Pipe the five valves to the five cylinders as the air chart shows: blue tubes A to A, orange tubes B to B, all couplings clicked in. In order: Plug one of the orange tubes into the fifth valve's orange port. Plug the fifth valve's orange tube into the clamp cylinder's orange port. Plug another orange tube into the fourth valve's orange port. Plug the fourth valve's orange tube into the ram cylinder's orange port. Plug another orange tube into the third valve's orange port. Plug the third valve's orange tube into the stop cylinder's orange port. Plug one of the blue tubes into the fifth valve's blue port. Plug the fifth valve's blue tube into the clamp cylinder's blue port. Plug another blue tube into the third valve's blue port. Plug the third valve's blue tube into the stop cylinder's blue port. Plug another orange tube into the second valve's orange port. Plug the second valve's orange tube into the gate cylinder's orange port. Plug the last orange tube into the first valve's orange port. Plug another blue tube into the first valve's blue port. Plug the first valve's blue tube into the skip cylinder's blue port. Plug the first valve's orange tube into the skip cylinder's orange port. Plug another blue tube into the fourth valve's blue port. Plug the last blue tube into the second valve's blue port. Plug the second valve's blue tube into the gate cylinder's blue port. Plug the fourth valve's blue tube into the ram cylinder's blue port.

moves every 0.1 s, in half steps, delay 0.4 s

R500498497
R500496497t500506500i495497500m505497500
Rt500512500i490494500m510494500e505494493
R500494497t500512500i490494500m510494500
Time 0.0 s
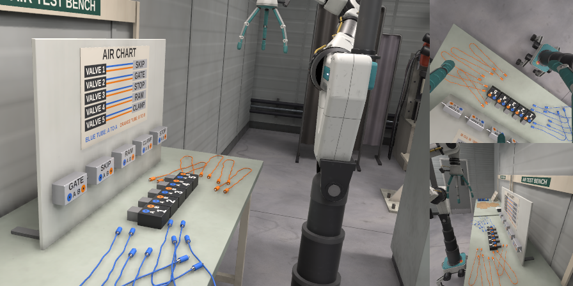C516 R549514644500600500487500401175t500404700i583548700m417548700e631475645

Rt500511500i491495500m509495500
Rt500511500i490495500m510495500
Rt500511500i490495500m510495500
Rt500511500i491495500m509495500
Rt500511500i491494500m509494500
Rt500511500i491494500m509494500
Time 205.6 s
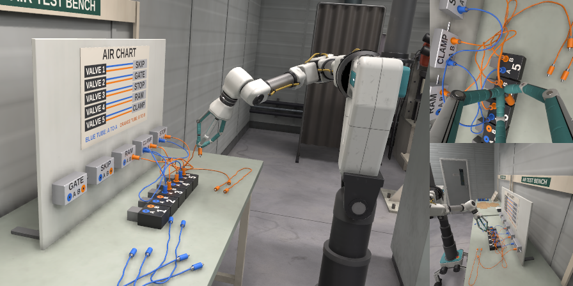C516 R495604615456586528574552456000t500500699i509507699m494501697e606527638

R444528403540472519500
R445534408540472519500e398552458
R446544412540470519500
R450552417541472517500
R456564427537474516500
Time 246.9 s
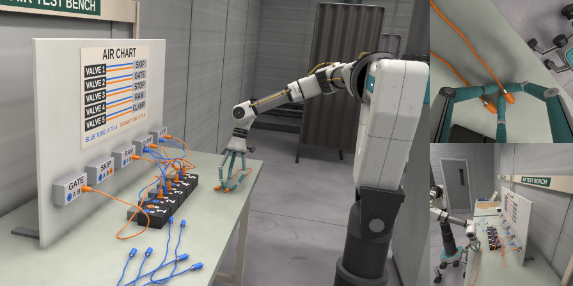C516 R527650631485595473504474404014t500487699i512507700m488507700e610533615

Rt500505500i500500501
Rt500501500
Rt500506497i490494496m511494496
Rt500513494i480488492m520489492
R500492497t500516493i477487490m522488490
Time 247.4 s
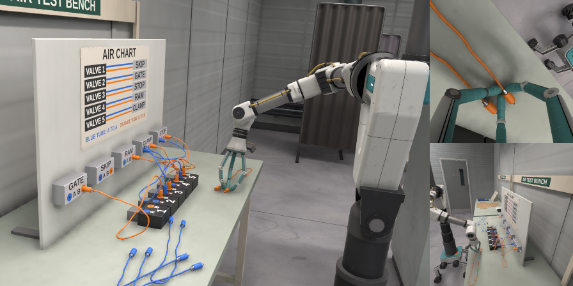C516 R527651631485595473504474404009t500494700i512507699m489506700e610534615

R500486497t500512496i483490493m515492494
R500476497t500512495i483489492m516492493
R502466496t500510496i485491494m513493495
R502448496t500504499i493495497m507497498
R503432497
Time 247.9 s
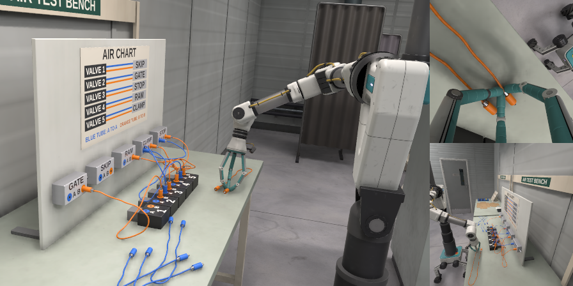C516 R527651631485595473504473404001t500498698i509506699m494502698e610534615

R500418497
R500416497t500505498i492495497
R502436496
R503462497
hold
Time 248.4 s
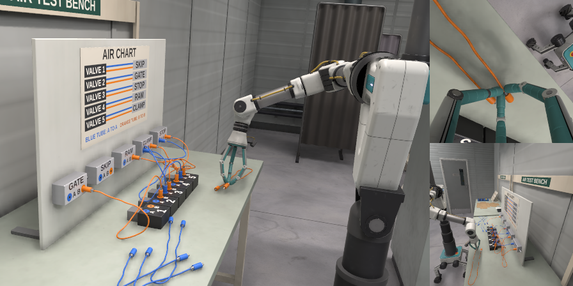C516 R527643631485595473504474404002t500497699i510506699m493503699e613531615

R500492497
hold
hold
hold
hold
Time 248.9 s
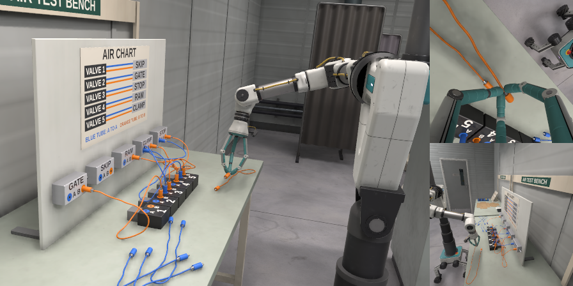C516 R527633631485595473504474404002t500497699i510506699m493503699e617529615

R498474488507494502500
R492450478514486504500
R482434460522476507500
R476434447528468511500
R468442435530464514500
R463450429531464515500
R461458426534462515500
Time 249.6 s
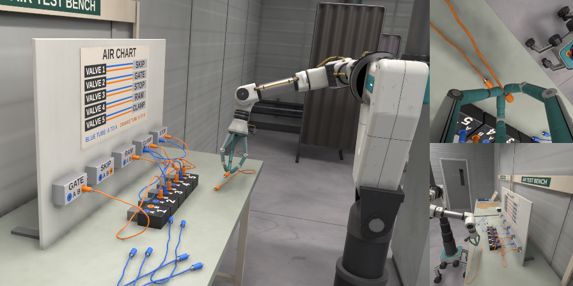C516 R526631630485596475507476403002t500497699i510506699m493503699e618528615

R458464423534462515500
R457468421534462515500
R455470423533462517500
R455474423533462517500
R455478423531462515500
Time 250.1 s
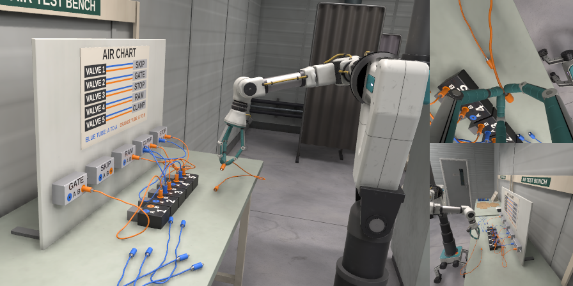C516 R520620620481598491530497405002t500497699i510506699m493503699e623526615

R454482421533462514500
R452484422534464515500
R451486424534464515500e460516502
R449488425534464515500e457512502
R448488426534462515500e453516501
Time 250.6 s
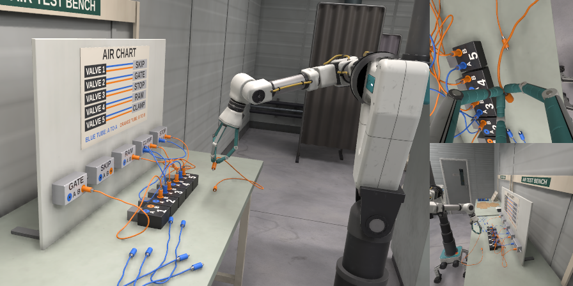C516 R510615607471595507552522418002t500497699i510506699m493503699e621527615

R449490428534462515500
R449494428534462515500
R447496429534462515500
R446498430534462515500
R444500432534462515500
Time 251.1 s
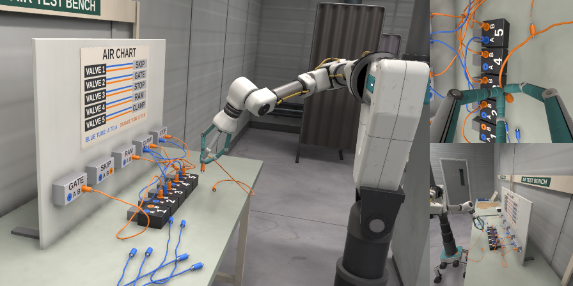C516 R500612593458589520567545440002t500497699i510506699m493503699e612530615

R443502433534462515500
R444504435533462517500
R444508435534462515500
R444510437534462515500
R444514437534462515500
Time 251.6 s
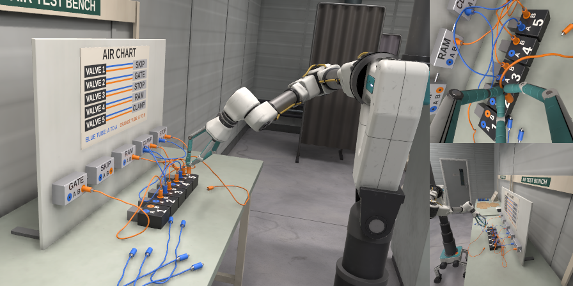C516 R488611581444578527573562471002t500497699i510506699m493503699e600536614

R444518440534462515500
R444524440534462515500
R446532443531464515500
R449542449529468512500
R454552455525472510500e462532477
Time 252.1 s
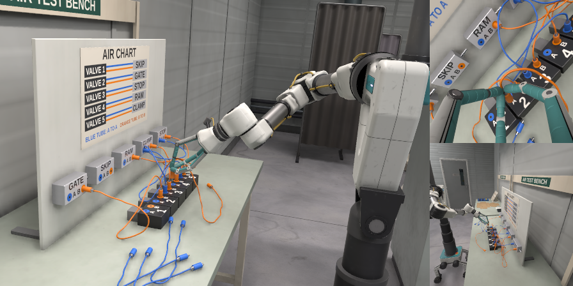C516 R476612569430566527569572505002t500497699i510506699m493503699e589544611

R467554468516480507500
R481552477
R491534487
hold
hold
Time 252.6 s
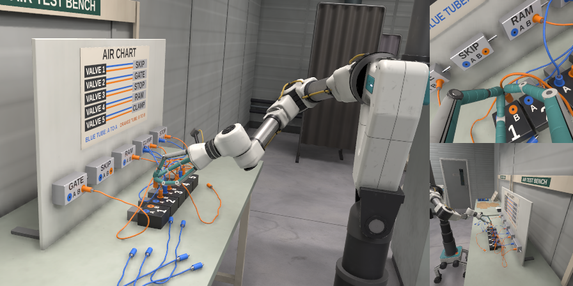C516 R464618558419554522558573535002t500497699i510506699m493503699e580551606

hold
hold
R502498499
hold
hold
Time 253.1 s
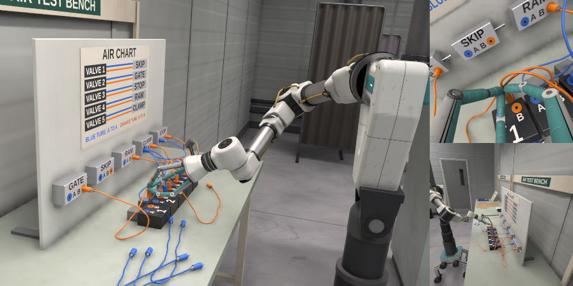C516 R461625555417551520555573541002t500497699i510506699m493503699e577555604

R503498500
hold
hold
hold
R500496497
hold
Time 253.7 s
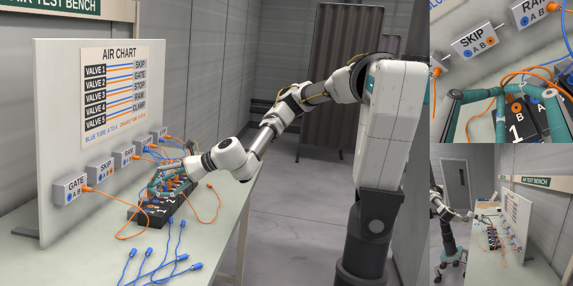C516 R461626556417552520555573541002t500497699i510506699m493503699e577555604

hold
R503504495503500500500
R508512494504500499500
R509518492507500499500
R508520494
R505518496
R503516497
R503516497
R502514496
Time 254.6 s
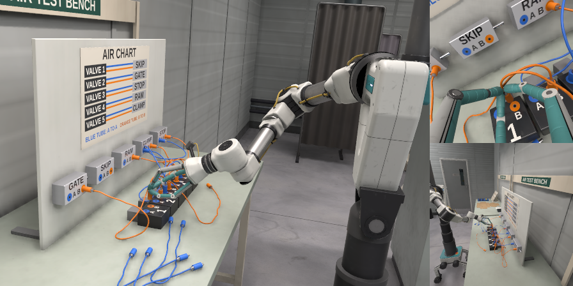C516 R462627555417552521555572542002t500497699i510506699m493503699e576556603

R502510496
hold
Rt500506498
hold
hold
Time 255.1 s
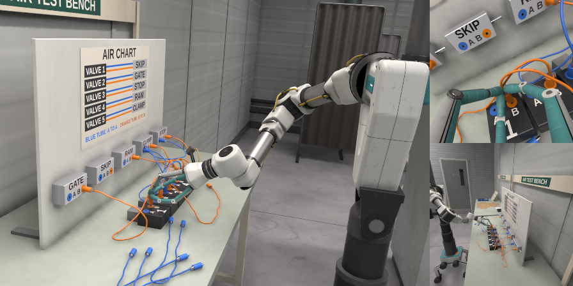C516 R462631555417551522555571543002t500497699i510506699m493503699e576558602

R504508499
R506516498
R507522499
R507524499
R507522502i491497497
hold
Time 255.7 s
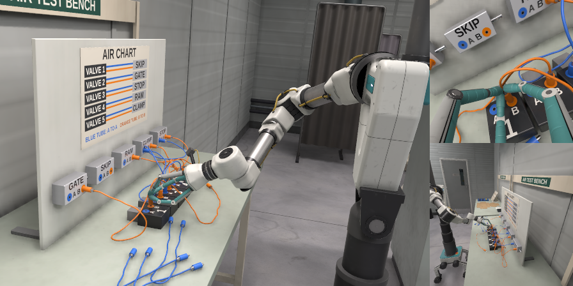C516 R462632555417551522555572543002t500496699i510505699m493502699e576558602

R506516500
hold
hold
R507516505
R506516508
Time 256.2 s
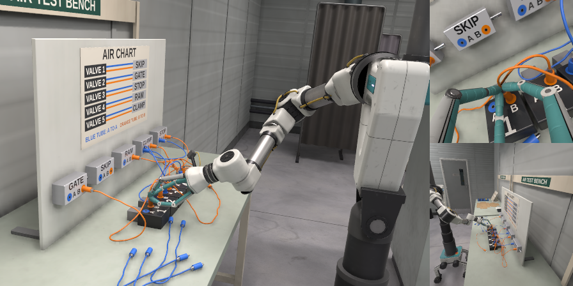C516 R463633555416550522554572543003t500493700i511502699m494499698e576559602

R508516509
hold
hold
hold
hold
R504508502
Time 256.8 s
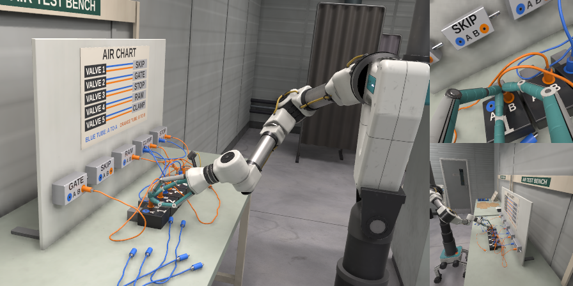C516 R463634555416550522554572543003t500494700i511502699m494499698e576560602

R503502500
R503496500
R503492500
R502490499
R502490499
hold
Rm508498497
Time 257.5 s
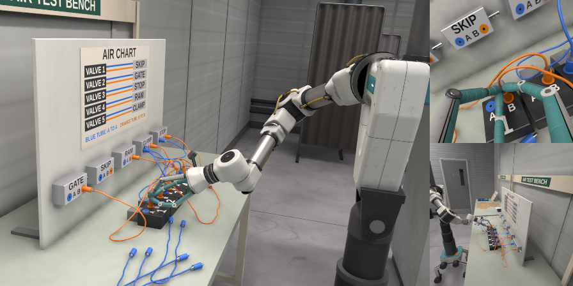C516 R463634556416550521554572543003t500494700i510502699m493500698e577559602

hold
hold
Rt500504498i493497498m507498498
Rt500496499i499500499m500502499
Rt500487500i505503500m493506500
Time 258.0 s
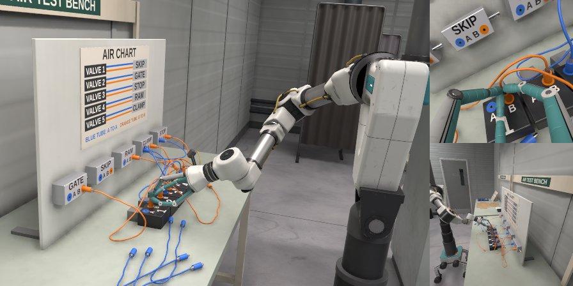C516 R463633556417551521555571543002t500497699i509504699m493502699e577559602

Rt500484501i508505501m491507501
Rt500486501i508505501m491506501
Rt500495501i504502501m492506502
Rm498502500
Rt500501500
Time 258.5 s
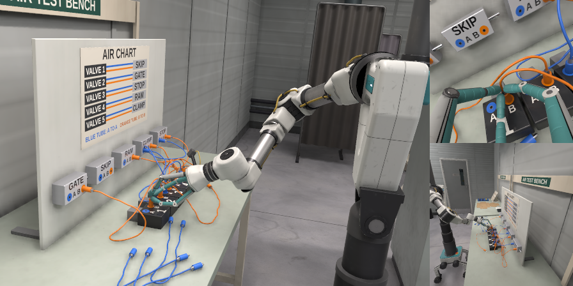C516 R463633556417551522555571543011t500489699i511506699m490505698e577558602

Rm501499500
hold
R505492496
R513484494
R520474493
R525468489
R525466489497504500500
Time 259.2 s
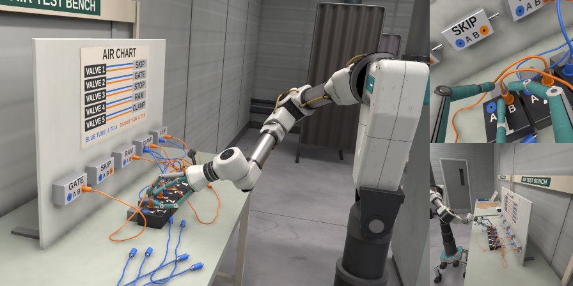C516 R463633556417551522555571543026t500480700i517510700m483510700e577559602

R524464485489508499500
R523464483479516500500
R520462480469524500500e504490505
R519464479463530500500
R515464477459532498500
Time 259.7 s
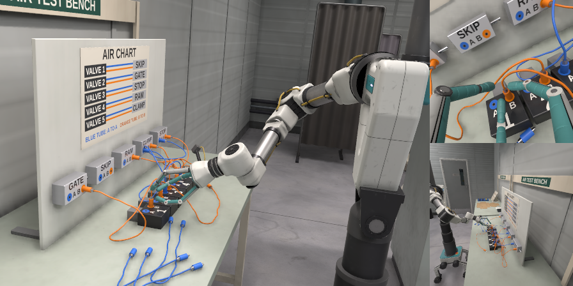C516 R467628555417552522556572542026t500480700i517509700m483510700e579557604

R512464474459534498500
R509464471459534498500
R507466468460536500500
R504470465460536500500
R500472463460538500500
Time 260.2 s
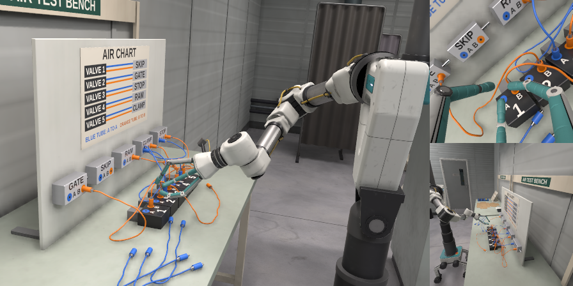C516 R471622551421557523561578516026t500480700i517509700m483510700e579556604

R497474463462538501500
R493476461462538501500
R492478460463538500500
R489480459463540500500
R488482458464540501500
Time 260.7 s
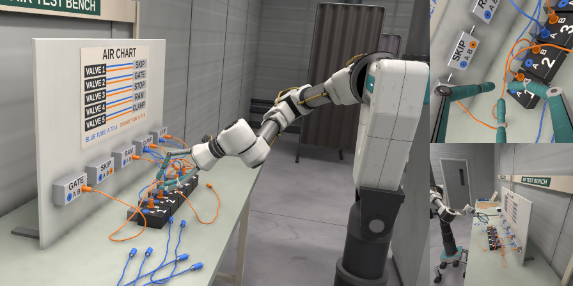C516 R472617545427564525561577479026t500480700i517509700m483510700e575558602

R488486458464542501500
R488486458466542500500
R488488458466542500500
R488488458467542502500e462522461
R488490458467544502500
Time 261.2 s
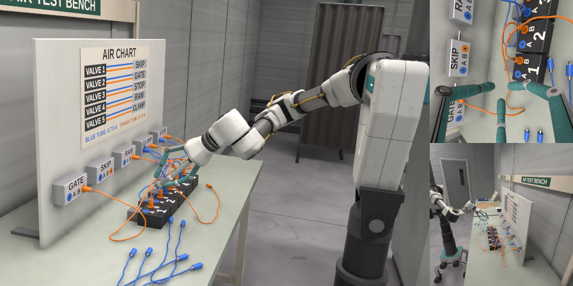C516 R470613538434570526550567445026t500480700i517509700m483510700e567562596

R488490458469544503500
R488492458470544502500
R486494459470544502500
R488496458472546501500
R488496458473546502500
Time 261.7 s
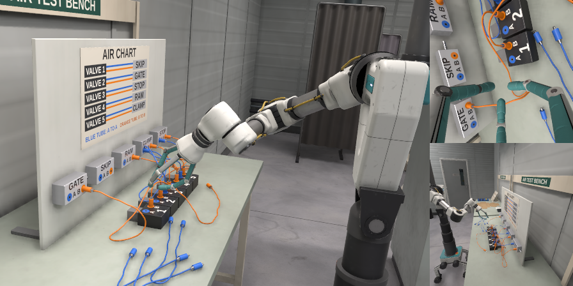C516 R468612531441576527530552420026t500480700i517509700m483510700e559568588

R486496456473546502500
R486498456474546504500
R488500458474548504500
R488502458476548502500
R486502459476548502500
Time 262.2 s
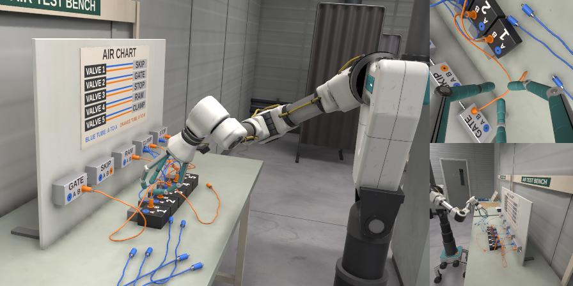C516 R466612523449581528503534406026t500480700i517509700m483510700e552574577

R488502458476548502500
R488504458477548504500
R488504458479550503500
R486506459480550504500
R486508459481550503500
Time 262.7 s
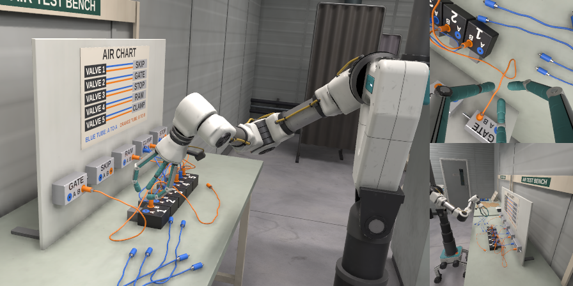C516 R463613515457586529471517406026t500480700i517509700m483510700e546579564

R488510461481550503500e480508443
R488512461483550504500e477494454
R489514462483552504500e473486465
R489516462484552503500e474484467
R492514470487542503500e481488472
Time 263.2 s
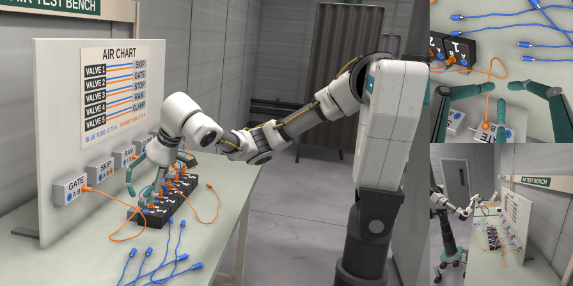C516 R461614508465589529441503419026t500480700i517509700m483510700e543584551

R495508478491528502500e489492481
hold
hold
hold
hold
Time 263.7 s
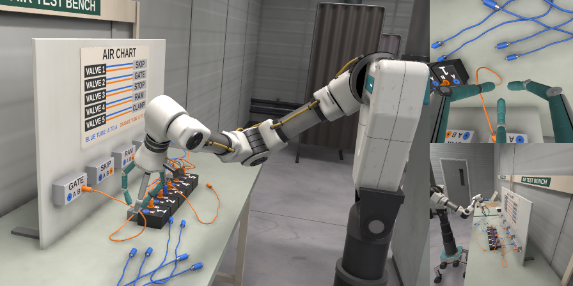C516 R459618501474592529418495443026t500480700i517509700m483510700e538582542

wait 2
R498506488496514501500
R494516481491530502500e492502472
R492524475488544502500e490502461
R492528475490552503500e491504455
R493530477490554503500
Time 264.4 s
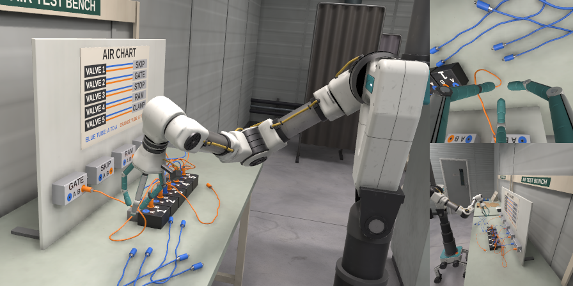C516 R459618500474592529416493446026t500480700i517509700m483510700e537582541

R493534480490554503500
R496536483490552503500
R495538485493552504500
R498540491494546502500
R499536493495538504500
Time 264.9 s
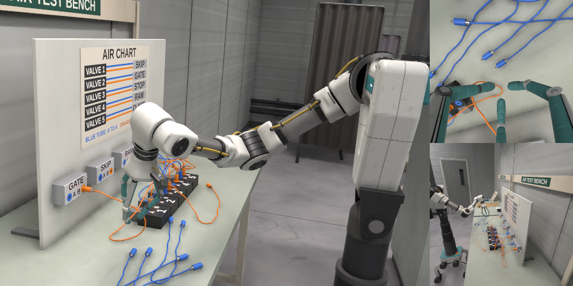C516 R458623496482594529404489474026t500480700i517509700m483510700e536583534

R499526496497526503500
hold
R502504499
hold
hold
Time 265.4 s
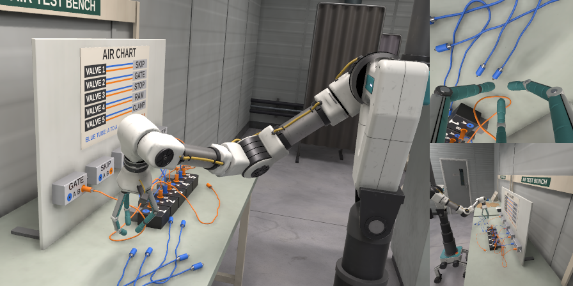C516 R457631494490595529401487506026t500480700i517509700m483510700e537585525

hold
R502518496
R502536496
R502554496
R500560497
R500562497
